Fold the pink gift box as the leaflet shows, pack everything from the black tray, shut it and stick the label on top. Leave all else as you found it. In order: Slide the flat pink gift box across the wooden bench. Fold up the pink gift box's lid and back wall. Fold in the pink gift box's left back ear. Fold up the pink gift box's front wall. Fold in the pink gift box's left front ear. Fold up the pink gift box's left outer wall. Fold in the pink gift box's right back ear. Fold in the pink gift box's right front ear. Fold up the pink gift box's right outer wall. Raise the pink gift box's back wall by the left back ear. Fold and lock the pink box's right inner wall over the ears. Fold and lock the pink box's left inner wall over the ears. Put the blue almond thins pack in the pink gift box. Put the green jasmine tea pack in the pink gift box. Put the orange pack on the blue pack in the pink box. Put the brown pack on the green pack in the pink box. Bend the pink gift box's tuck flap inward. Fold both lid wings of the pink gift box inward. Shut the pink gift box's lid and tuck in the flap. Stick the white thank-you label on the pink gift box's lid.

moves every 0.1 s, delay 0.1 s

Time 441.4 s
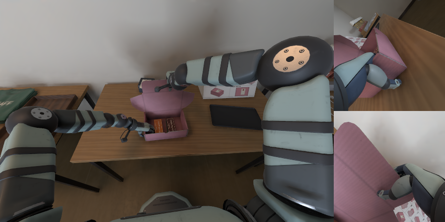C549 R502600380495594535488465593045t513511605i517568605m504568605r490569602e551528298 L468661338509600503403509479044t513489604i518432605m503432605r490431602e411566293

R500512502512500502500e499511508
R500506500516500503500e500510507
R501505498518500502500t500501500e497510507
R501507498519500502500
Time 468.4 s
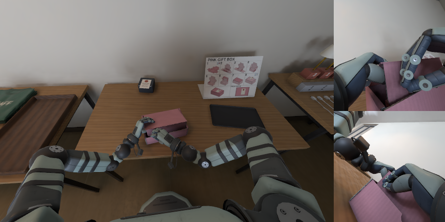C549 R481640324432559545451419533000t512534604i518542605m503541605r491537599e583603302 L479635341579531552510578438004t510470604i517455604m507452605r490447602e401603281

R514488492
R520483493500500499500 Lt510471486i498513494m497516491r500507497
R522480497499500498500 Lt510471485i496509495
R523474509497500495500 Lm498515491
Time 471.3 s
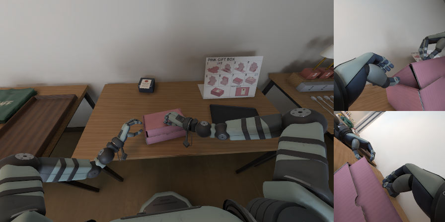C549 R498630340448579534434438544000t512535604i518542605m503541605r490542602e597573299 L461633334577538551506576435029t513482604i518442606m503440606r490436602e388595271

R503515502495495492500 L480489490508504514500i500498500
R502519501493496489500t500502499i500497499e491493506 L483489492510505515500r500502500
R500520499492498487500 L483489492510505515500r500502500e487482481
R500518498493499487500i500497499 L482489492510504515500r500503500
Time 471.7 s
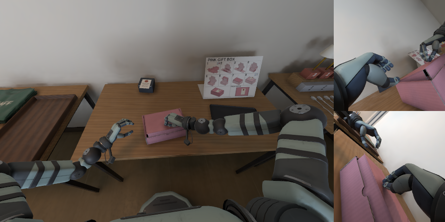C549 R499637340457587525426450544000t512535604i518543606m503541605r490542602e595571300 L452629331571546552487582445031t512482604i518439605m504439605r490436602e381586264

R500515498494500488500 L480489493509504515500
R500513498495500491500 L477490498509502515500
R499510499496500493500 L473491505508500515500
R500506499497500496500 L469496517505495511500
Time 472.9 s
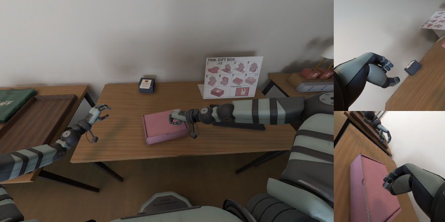C549 R509629338475596514417471548010t513529603i518551605m503552606r489554602e596556297 L413629358534560572475580445031t512482604i518439605m504439605r490439602e379579261

R549478493498498497500m500505499r500506500 L483502521499491501500
R547478492498498497500 L491500510
R543480492498499497500 L497500502
R535483494499499497500
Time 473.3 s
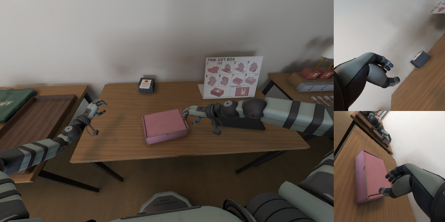C549 R528620335479597511415476546030t512518605i518560605m503561605r489561602e610555280 L406630366526561575480579442031t512482604i518439605m504439605r490439602e381580265

R526488496499499497500
R514493498
R505498499
hold
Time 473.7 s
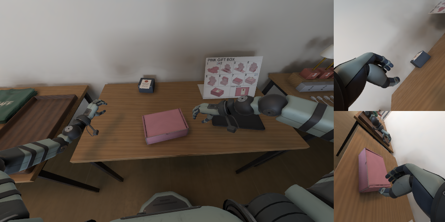C549 R537616334481598510414479546030t512518605i518560605m503561605r490561602e616557271 L406630366526561575480579442031t512482604i518439605m504439605r490439602e381581265

R500499499
hold
hold
hold
R501498499 L501499498
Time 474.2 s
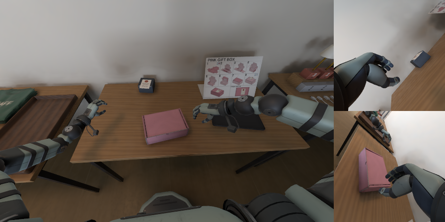C549 R537616334481598510414479546030t512518605i518560605m503561605r490561602e616557271 L406630366526561575480579442031t512482604i518439605m504439605r490439602e381581265

hold
R500499499
R500500499
L500499499
B502502496
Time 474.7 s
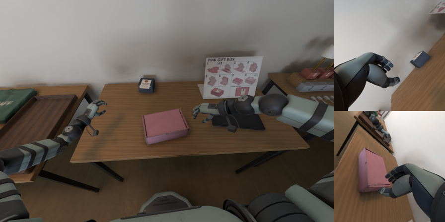C549 R537616334481598510414479546030t512518605i518560605m503561605r490561602e616556271 L406630366526561575480579442031t512482604i518439605m504439605r490439602e381580265

B506508485
B513516468
B520523452
B526529440
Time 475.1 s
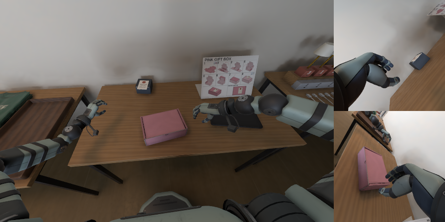C549 R537616335481598510414479546030t512518605i518560605m503561605r490561602e615557272 L406630366525561575480579442031t512482604i518439605m504439605r490439602e380581266

B529533432
B531535429
B531534430
B527531437
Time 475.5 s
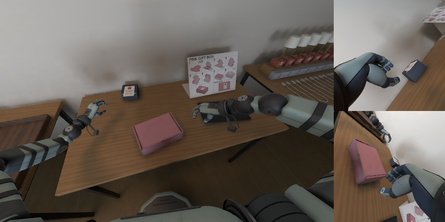C549 R538616334482598510414479546030t512518605i518560605m503561605r490561602e616556271 L406630366526561575480579442031t512482604i518439605m504439605r490439602e382581265

B523526446
B516519461
B509511477
hold
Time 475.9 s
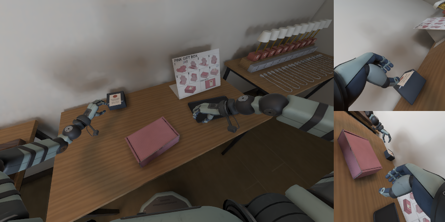C549 R538616334482598510414479546030t512518605i518560605m503561605r490561602e617557270 L407631365526561575480579442031t512482604i518439605m504439605r490439602e382580264

hold
hold
hold
hold
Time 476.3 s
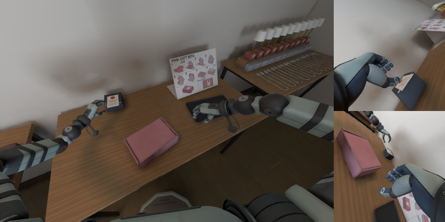C549 R537615334481598510414479546030t512518605i518560605m503561605r490561602e616557271 L406630366525561575480579442031t512482604i518439605m504439605r490439602e381580265

hold
hold
hold
hold
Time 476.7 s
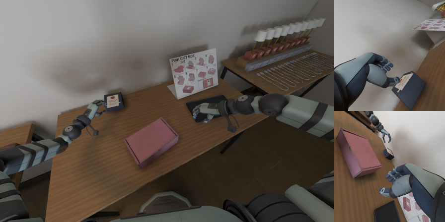C549 R538616334482598510414479546030t512518605i518560605m503561605r490561602e616556271 L406630366526561575480579442031t512482604i518439605m504439605r490439602e381580265

hold
L499507505501500500500
L498516511502500499500t500499500i500502500m500501500r500502500
L498525519503500499500t501497500
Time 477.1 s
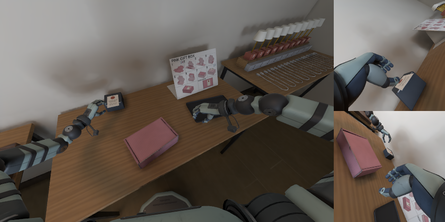C549 R537616334481598510414479546030t512518605i518560605m503561605r490561602e616557271 L406631367525561575480579442031t512482604i518439605m504439605r490439602e382582266

L499530524503500499500t501490498i500506499m500503499
L503527524503500499500t500499500i500501500m500501500
L507520521
L507512517
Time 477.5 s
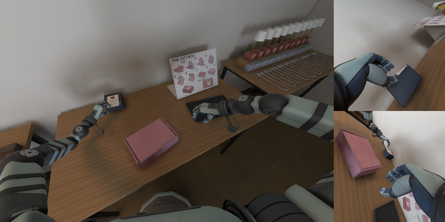C549 R538616334482598510414479546030t512518605i518560605m503561605r490561602e616556271 L406643376527558577481582445022t513477604i518443605m504442605r490441602e392597275

L506506514
L504502512
L504501511
L502500506
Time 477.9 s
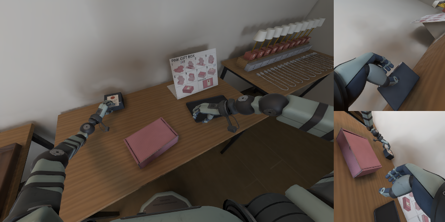C549 R537616334481598510414479546030t512518605i518560605m503561605r490561602e616557271 L408647383527557577481582446026t512480604i518442605m504441605r490441602e401607279

hold
hold
Lt500499500i500502500m500501500r500502500
Lt500496500i500505500m500505500r500505500
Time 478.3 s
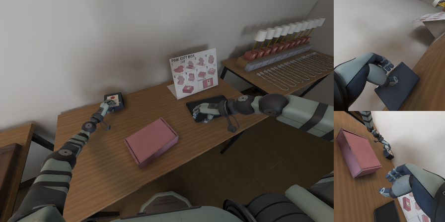C549 R537616334481598510414479546030t512518605i518560605m503561605r490561602e616557271 L408647385527557578481582446026t512480604i518442605m504441605r490441602e405610280

Li500505500
Lt500496500i500506500m500505500r500505500
Lt500496500i500506500m500505500r500505500
Li500501500m500505500r500505500
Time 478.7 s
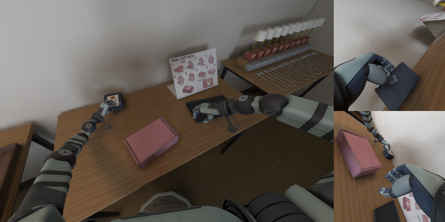C549 R537616334481598510414479546030t512518605i518560605m503561605r490561602e616557271 L408647385526557578481582446017t513476604i518447606m504446605r490446602e405610280

Lt500496500m500505500r500505500
L501500498t500496500m500500499r500505500
Lt500496500m500500499r500505500
Lt500496500r500501500
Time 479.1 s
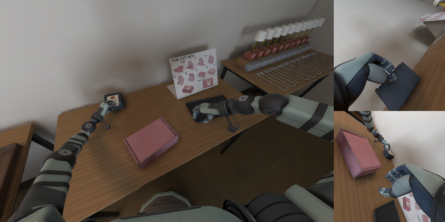C549 R537616334481598510414479546030t512518605i518560605m503561605r490561602e616557271 L408646385526557578481582446011t513472604i518448606m504448606r489451602e404609281

Lt500496500r500500499
Lt500496500
Lt500496500
Lt500496500
Lt500494497i500506498m500502499
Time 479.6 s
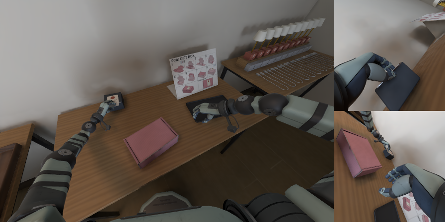C549 R537616334481598510414479546030t512518605i518560605m503561605r490561602e616556271 L408647385526557578481582446006t513466605i518448606m504448605r489451602e404609281

hold
Lt500495498i499506498m500504499
hold
Li500506499r500502500
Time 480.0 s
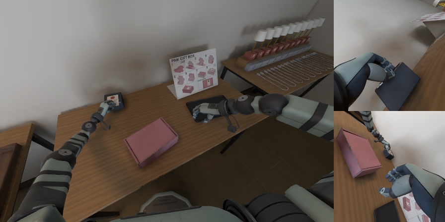C549 R537616334481598510414479546030t512518605i518560605m503561605r490561602e616556271 L408646385526557578481582446002t513464603i517449605m504448605r489451602e404609281

Lt501494498m500504499
Lt501493498i500507498
Lt501492497r501503499
Li499508497m500505498
L501500498t501491496
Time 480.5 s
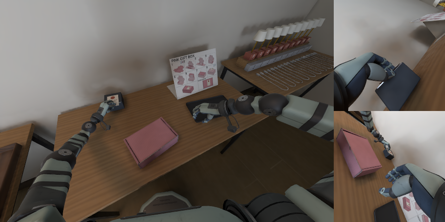C549 R537616334481598510414479546030t512518605i518560605m503561605r490561602e616557271 L408646385526557578481582446001t513463603i518450605m503449605r489452602e404610281

L501494497t501491496i499509497r500503499
L501487494t502490496i499510497m500505498
L500479489t502490496i500511496
L499474484t502489495
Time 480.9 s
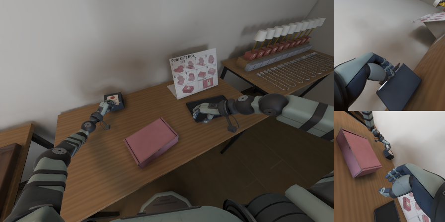C549 R537616334481598509414479546030t512518605i518560605m503561605r490561602e616556271 L409644384526557578481582446000t512461603i517451605m503452604r490454602e401604280

L498470482t502488495r500502499
L498469481t501487494i499509496m500503499
L496468480t501486494i499510496
L495466478t501486493i499511495r501503499
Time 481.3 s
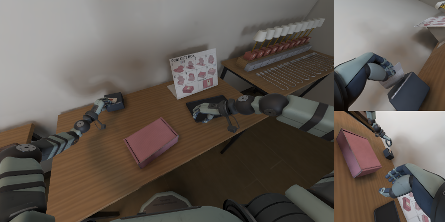C549 R537616334481598510414479546030t512518605i518560605m503561605r490561602e616557271 L408633378526557578481582446000t513461603i518452605m503453604r489454602e390588276

L494464475t502485492i499512495m501504498e477470471
L494464474t502484492i499513495
L494470478t502483491
L496478484t502482491i499514494m500504498
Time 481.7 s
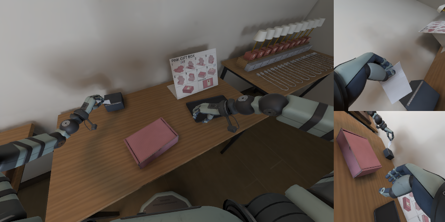C549 R537616334481598510414479546030t512518605i518560605m503561605r490561602e616557271 L406619368526557578481582446000t513460602i517452605m504453604r490455601e380575264

L498488491
Lt502480490i500516493m500505498r500503499
hold
Lt502479488i498517492m500506498r500504498
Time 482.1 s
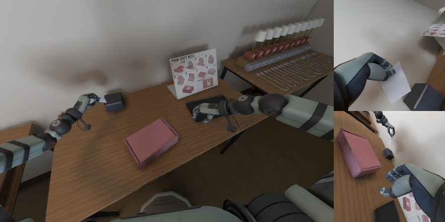C549 R537616334481598510414479546030t512518605i518560605m503561605r490561602e616556271 L405613364526557578481582446000t514460603i518452605m504453604r490455601e378572258

Lt500476486 B500499501
Lt501476486i493516492m500508496 B497496508
Lt502475485i496519491 B492488520
B487479536
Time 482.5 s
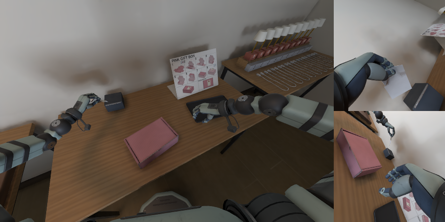C549 R538616334482598510414479546030t512518605i518560605m503561605r490561602e616556271 L405613364527557578481582446000t514460603i520453605m503453604r490456601e378572258

L503497497500500500500 B482470549
B478463560
B475458568
B474455574
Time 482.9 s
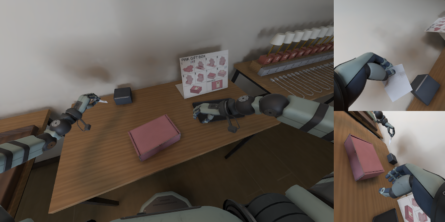C549 R538616334482598510414479546030t512518605i518560605m503561605r490561602e617557271 L405613363527557577481582446000t514460603i518452605m503454604r490457600e378571258

Lt502476486i498520490 B474455575
B475455574
B477459568
B479464560
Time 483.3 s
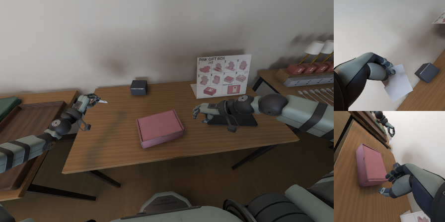C549 R538616334482598510414479546030t512518605i518560605m503561605r490561602e616556272 L405613364527557577481582446000t514460603i519452605m503454604r490457600e378572259

B482470550
B487478536
B492487521
hold
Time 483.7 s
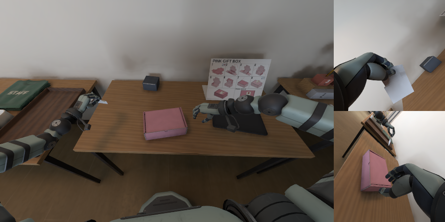C549 R537616335481598510414479546030t512518605i518560605m503561605r490561602e615556272 L404613364527557577481582446000t514460603i519453605m503454604r490457600e377572259

Lt501476486i497521489m501508496
hold
hold
hold
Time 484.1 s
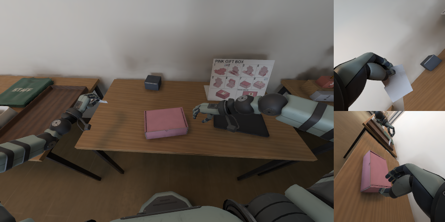C549 R538616334482598509414479546030t512518605i518560605m503561605r490561602e616556271 L405613364527557577481582446000t514460603i518452605m503454604r490457600e378572258

hold
hold
hold
L510499498
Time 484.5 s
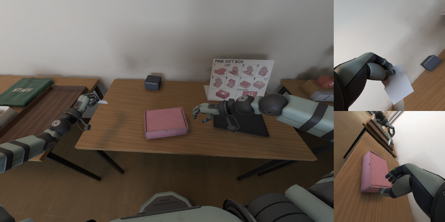C549 R537616334481598510414479546030t512518605i518560605m503561605r490561602e616557271 L405613364527557577481582446000t514460603i517452605m503454604r490457600e377572258

L522499497
L536498495500501500500t500477487
L545498494
L551498494500501500500
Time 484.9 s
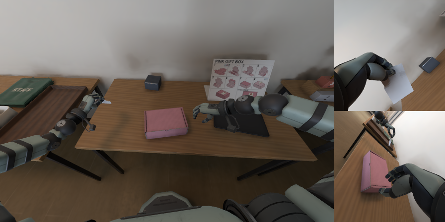C549 R538616334482598510414479546030t512518605i518560605m503561605r490561602e616556271 L413613363527557577481582446000t513460603i517452605m503454604r490457600e378571259

L553498495500501500500
L553498494
L553499494500502500500
L552499494e516504524
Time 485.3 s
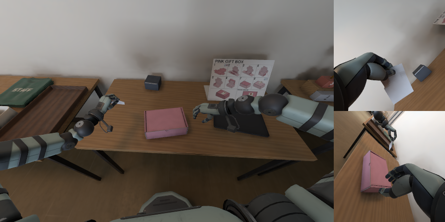C549 R537616334481598510414479546030t512518605i518560605m503561605r490561602e616556271 L434612361528557577480582446000t513460603i517452605m503454604r490457600e382569266

L553498494e518507525
L552498493500501500500e521506526
L553498493
L552499494500501500500
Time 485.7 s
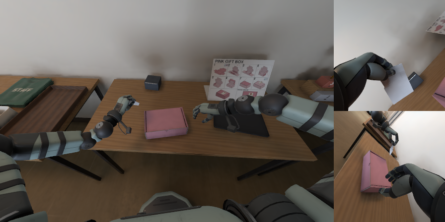C549 R537616334481598510414479546030t512518605i518560605m503561605r490561602e616557271 L457612359529557576479582447000t513460603i517452605m503454604r490457600e389571277

L552498494500502499500
L552498494
L552499494
L549502493500501500500
